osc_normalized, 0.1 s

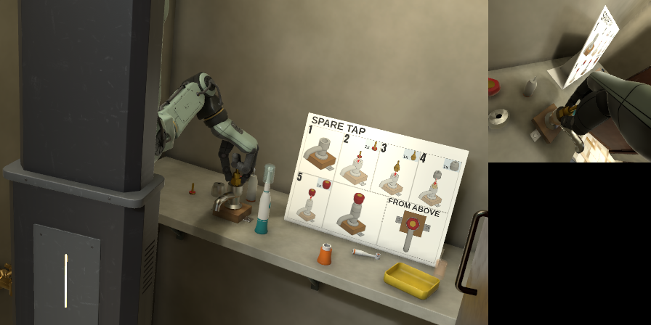R 476 -127 115, -1 0 -100, 16 -99 0, 8, tips 19 36 148, 22 74 151, 8 52 81, -13 49 73. Camera -1039 -495 758, 91 21 -36, 27 -96 11

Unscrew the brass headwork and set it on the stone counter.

[0.002, -0.002, 0.001, -0.004, 0.000, 0.206, 1.00, 0.000, 0.000, 0.000, 0.000, 0.000, 0.000, 0.000, 0.000, -0.012, 0.000, 0.004, -0.009]
